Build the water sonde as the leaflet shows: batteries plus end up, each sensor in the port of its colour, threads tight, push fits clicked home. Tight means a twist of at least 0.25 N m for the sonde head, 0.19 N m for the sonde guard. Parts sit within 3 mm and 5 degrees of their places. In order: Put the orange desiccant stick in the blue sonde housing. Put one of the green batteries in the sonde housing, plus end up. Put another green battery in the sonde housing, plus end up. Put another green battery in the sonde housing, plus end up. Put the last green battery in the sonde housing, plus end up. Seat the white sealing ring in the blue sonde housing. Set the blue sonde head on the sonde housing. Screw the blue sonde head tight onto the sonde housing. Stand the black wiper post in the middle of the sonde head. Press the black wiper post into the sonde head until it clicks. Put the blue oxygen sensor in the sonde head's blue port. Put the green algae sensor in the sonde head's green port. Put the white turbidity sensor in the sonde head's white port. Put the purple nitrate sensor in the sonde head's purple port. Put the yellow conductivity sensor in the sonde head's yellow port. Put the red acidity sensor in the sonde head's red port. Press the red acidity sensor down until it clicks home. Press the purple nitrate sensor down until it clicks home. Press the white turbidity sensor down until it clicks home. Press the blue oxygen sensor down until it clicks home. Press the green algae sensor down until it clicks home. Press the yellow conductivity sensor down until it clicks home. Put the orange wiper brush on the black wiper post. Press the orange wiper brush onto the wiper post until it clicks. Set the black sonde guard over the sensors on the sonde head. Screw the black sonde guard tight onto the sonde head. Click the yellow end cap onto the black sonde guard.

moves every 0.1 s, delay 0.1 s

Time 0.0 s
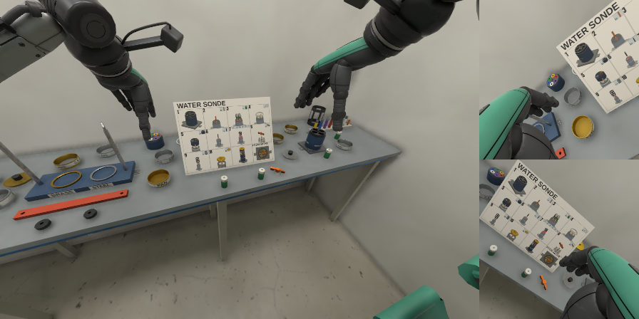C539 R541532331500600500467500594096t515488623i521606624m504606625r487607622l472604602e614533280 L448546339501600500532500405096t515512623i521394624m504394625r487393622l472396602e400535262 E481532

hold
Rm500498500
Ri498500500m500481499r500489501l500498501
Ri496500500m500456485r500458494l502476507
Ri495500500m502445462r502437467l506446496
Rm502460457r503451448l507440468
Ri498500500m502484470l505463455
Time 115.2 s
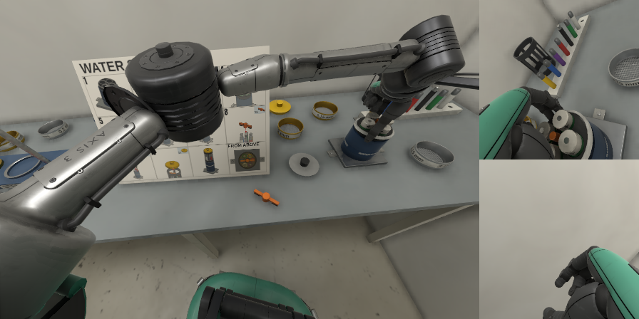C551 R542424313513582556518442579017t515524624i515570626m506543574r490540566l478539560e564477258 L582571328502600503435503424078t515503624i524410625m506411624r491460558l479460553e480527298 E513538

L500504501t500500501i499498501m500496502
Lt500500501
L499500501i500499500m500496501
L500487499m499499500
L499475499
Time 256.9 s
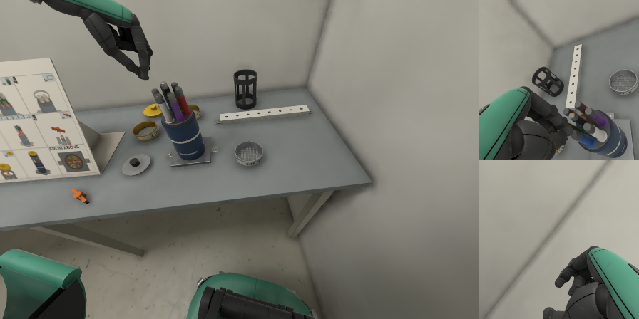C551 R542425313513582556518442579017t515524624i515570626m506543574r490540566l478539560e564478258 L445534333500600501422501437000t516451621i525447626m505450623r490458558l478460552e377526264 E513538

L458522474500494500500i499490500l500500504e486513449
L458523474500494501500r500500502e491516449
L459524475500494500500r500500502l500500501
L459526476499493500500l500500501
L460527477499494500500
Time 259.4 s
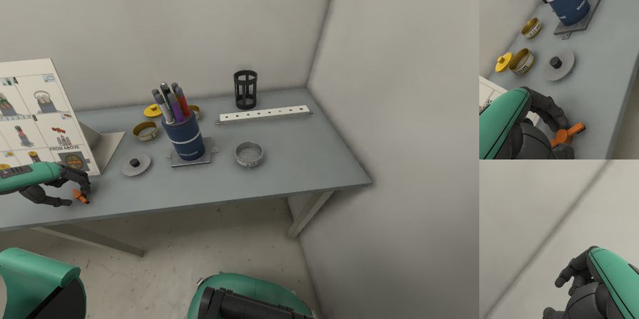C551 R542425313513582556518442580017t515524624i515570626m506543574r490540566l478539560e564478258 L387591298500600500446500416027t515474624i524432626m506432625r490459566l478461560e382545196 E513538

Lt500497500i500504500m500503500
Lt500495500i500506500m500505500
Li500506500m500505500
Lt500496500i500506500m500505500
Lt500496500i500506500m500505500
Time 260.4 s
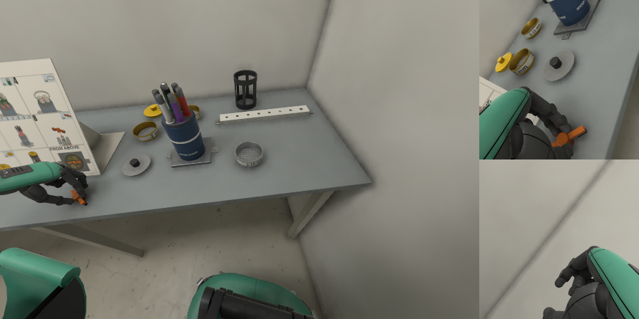C551 R542425313513582556518442580017t515524624i515570626m506543574r490540566l478539560e564478258 L387591298500600500446500416013t515469625i524444626m506440625r490459566l478461559e382545196 E513538

Lt502488497i499504498m500505498l501500497
L500500500500499500500t501490497r500500497
Li499506498r500500497l501500497
Lt501490497m499506498r500500497
L500500499500501500500r500500497l500500498
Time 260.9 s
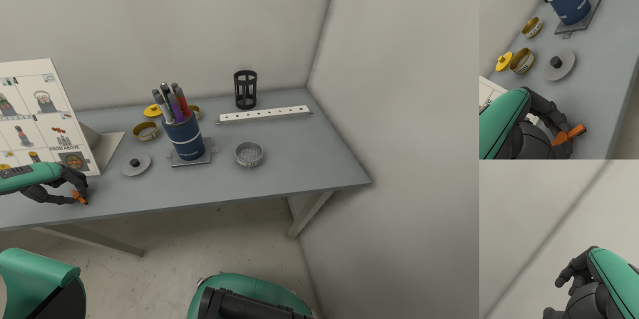C551 R542425313513582556518442580017t515524624i515570626m506543574r490540566l478539560e564478258 L387591298500600500447500415011t515467624i524443626m507440625r491460561l479461555e382545196 E513538

Lt501489497r500500497l500500498
Ll500500498
Lr499499498l500499498
Lt501488496m500506497
L501498501l500499499
L505486503500499500500r500499499l500499499
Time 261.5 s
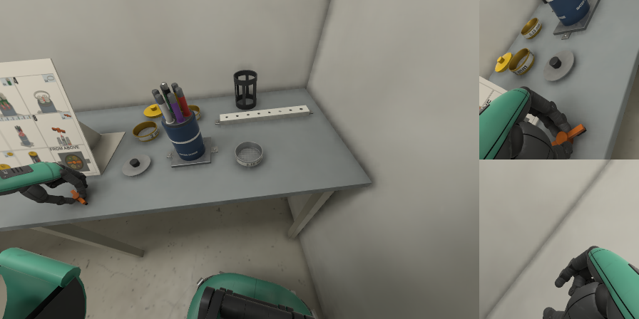C551 R542425313513582556518442580017t515524624i515570626m506543574r490540566l478539560e564478258 L387591298500600500446500416011t515467624i524443626m506440625r490459557l479460552e382545196 E513538

L510473506500497500500m500507497e497497504
L520463511500494501500t501487496r500499499l500499499e494494509
L529459515500492501500i498507497r500499499e491491514
L535458518500491500500e488488520
L536460519500490500500r500499500e487489525
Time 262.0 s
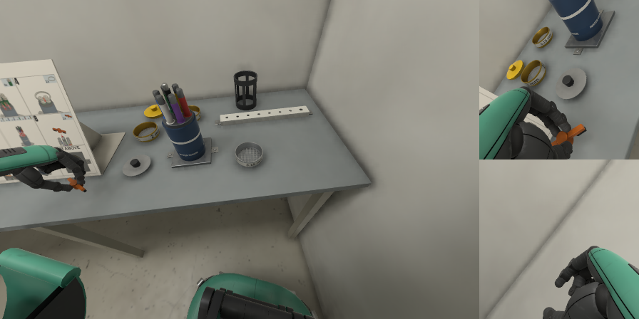C551 R542426313513582556518442579017t515524624i515570626m506543574r490540566l478539560e565478258 L395579302499600500453500412011t515467624i524443625m506440625r490458556l478458551e380543200 E513538

L538462521500490500500e485489531
L539464521500489499500e485488537
L539462522500489499500e485486544
L539464521500489500500e487486551
L540465522500489500500
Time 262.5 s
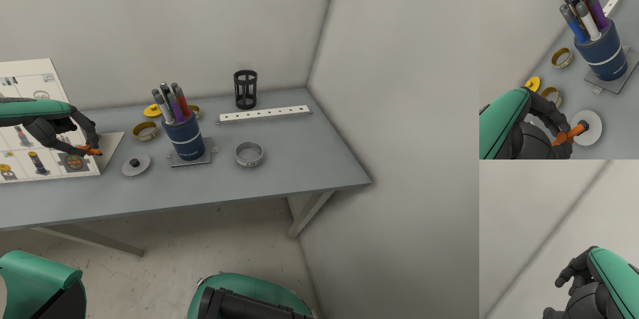C551 R542425313513582556518442580017t515524624i515570626m506543574r490540566l478539560e564478258 L414559312500600500469500405011t515467624i524444625m506440625r490457556l478458551e373536216 E513538

L541466522500489500500
L542467522500489499500
L542467522501488499500
L543468523501488500500
L544470523500488500500
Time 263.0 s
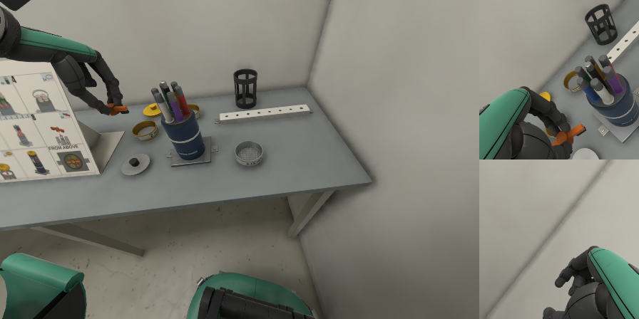C551 R542425313513582556518442580017t515524624i515570626m506543574r490540566l478539560e564477258 L435541323500600500488500401011t515467624i524444625m506440625r490457556l478458551e372528248 E513538

L545474523500488500500e531482567
L543480522500489500500e535481556
L533494517500492501500
L521508510500495500500i499506498m499508497
L508510505
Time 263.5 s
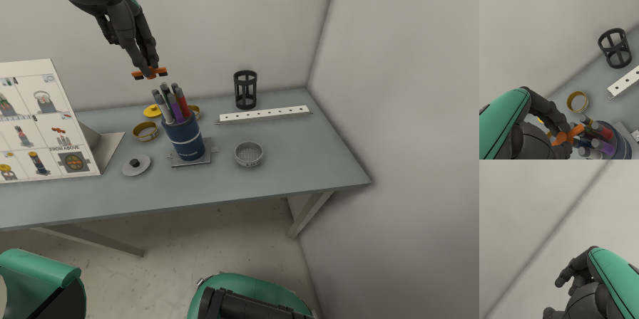C551 R542426313513582556519442580017t515524624i515570626m506543574r490540566l478539560e564478258 L455531334500600499507499400011t515467624i524444625m506440625r490457556l478458551e387521279 E513538

L502504501501499500500
hold
hold
hold
L502498500502502500500
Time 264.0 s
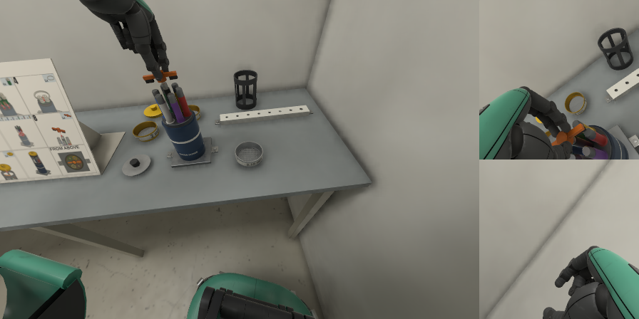C551 R542425313513582556518442580017t515524624i515570626m506543574r490540566l478539560e564478258 L458533335499600500510500400010t515467624i524443625m505440625r490457556l478458551e388521281 E513538

L503497499503503501500
L501499499
L499502500
L498504501
L499503501
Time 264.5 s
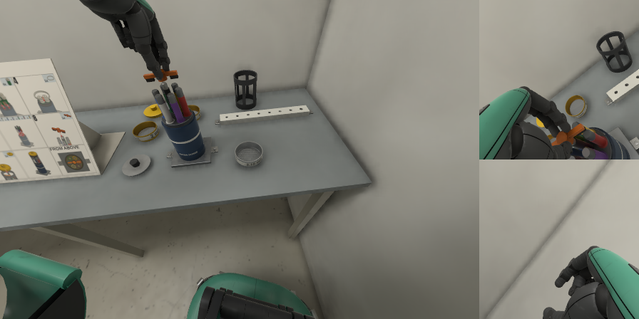C551 R542425313513582556518442580017t515524624i515570626m506543574r490540566l478539560e564478258 L458533335498600503507503400010t515467624i524443625m505440625r490457556l478458551e388522281 E513538

L499502501
L499502501
L499504500501500500500
L500505500
L500506499t500487496m500508496
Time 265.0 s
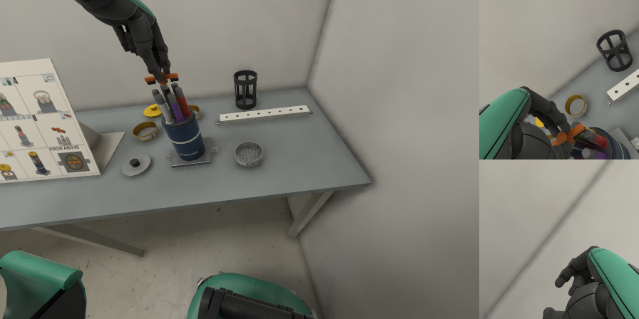C551 R542425313513582556518442580017t515524624i515570626m506543574r490540566l478539560e564478258 L458535336499600503507503400010t515467624i524443625m505440625r490457556l478458551e387522280 E513538

L501506499
L501506499
hold
L500499499
L500498500
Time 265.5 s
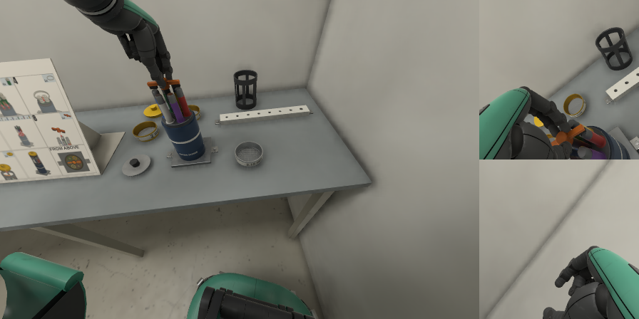C551 R542425313513582556518442580017t515524624i515570626m506543574r490540566l478539560e564478258 L458538335499600503507504400010t514467624i524443625m506440625r490457556l478458551e387523279 E513538

hold
hold
hold
hold
hold
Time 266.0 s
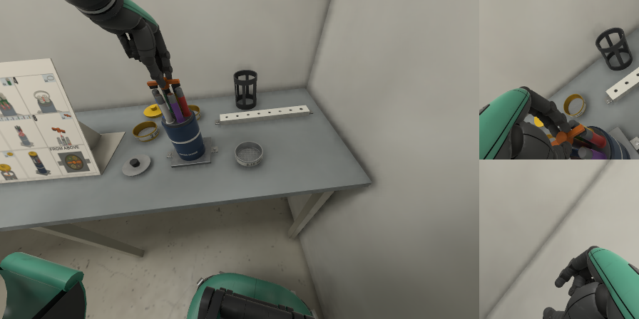C551 R542425313513582556518442580017t515524624i515570626m506543574r490540566l478539560e564478258 L458537336499600503507504400010t514467624i524444625m506440625r490457556l478458551e387523279 E513538

Lt500494498i499503499m500504498
L500499499500499500500t500501500i500499500m500499500
L500499499500500500500
Lt500501500i500498500m500499500
Lt500502500i500498500m500498500
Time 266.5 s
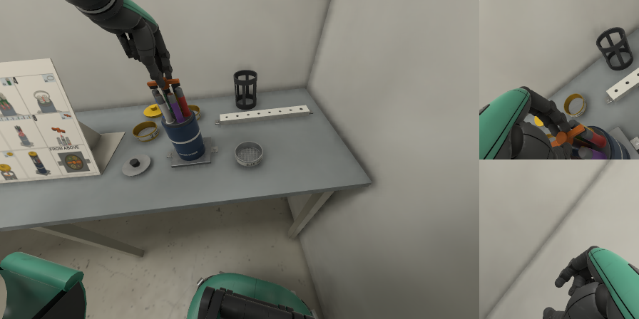C551 R542425313513582556518442580017t515524624i515570626m506543574r490540566l478539560e564478258 L458537335499600503508504400013t514469624i524442625m506439625r490457556l478458551e387523279 E513538

L500498500t500503500i500497500m500497500
L500496500i500497500m500497500
L500493500i500495500r500501502l500501503
L500493500t501500500r500502506
L500495500r500501505l501502506
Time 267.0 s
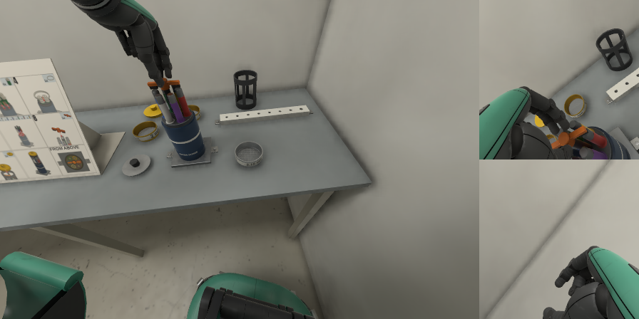C551 R542425313513582556518442580017t515524624i515570626m506543574r490540566l478539560e564478258 L458535336499600503507503400021t514472624i524437625m506435625r490458557l478459552e387523280 E513538

L500496500m501500500r500501503l500501503
L500497500t500497500i500503500m501502500r500501505l501501505
L500497499t500496500i500505500m500504500
L500498499t500496500i500505500m500505500
L500498499t500496500i499505500m500505500l500500501
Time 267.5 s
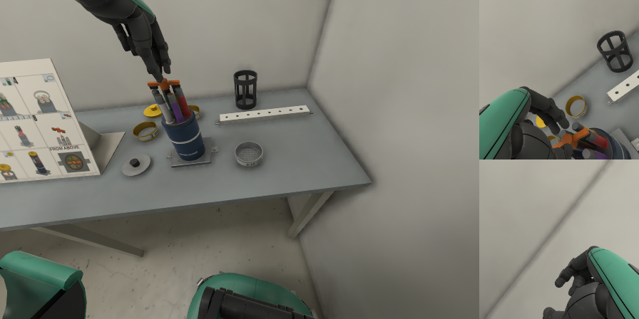C551 R542425313513582556518442580017t515524624i515570626m506543574r490540566l478539560e564478258 L458534336499600503507503400017t515469624i524438625m506437625r490460565l479461559e388522280 E513538

L500498500t500497500i499505500m500505500
L500497500t500497500i500505500m500505500
Lt500497500i500506500m500505500
Lt500496500i500506500m500505500
Lt500496500m500505500
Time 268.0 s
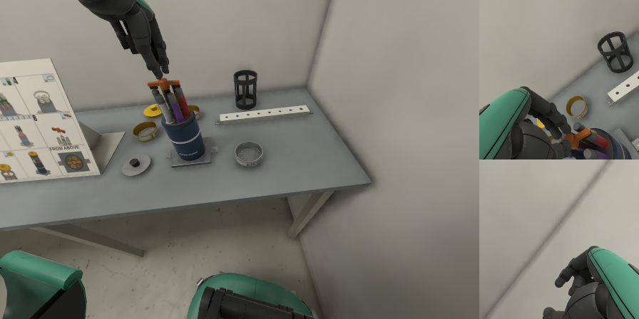C551 R542425313513582556518442580017t515524624i515570626m506543574r490540566l478539560e564478258 L458533335499600503507504400004t515464624i524446626m506445625r490460566l479461559e388522281 E513538

Lt500496500
Lt500496500
Lt500496500
L499502501498500499500t500495499i499503499m500503499
L498505501496500498500t501490496i498506497m499505497r500500498l500500498
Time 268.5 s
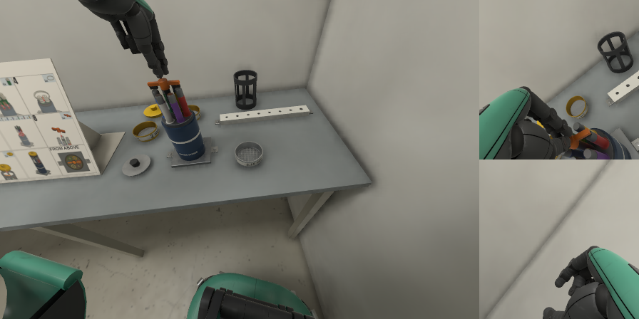C551 R542425313513582556518442580017t515524624i515570626m506543574r490540566l478539560e564478258 L458533335499600503507503400000t515459625i524449626m506449626r490460566l479461559e388522280 E513538

L498508501t500497499i499502499m500502499r500500497l501500497
L499510500i500501499r500500497
L500511500t500497499i500502499r500500497l500499498
L500514500t501494498i499504499m500503499r500499498
Lt502486494i498508497m499507496r500499498l500499498
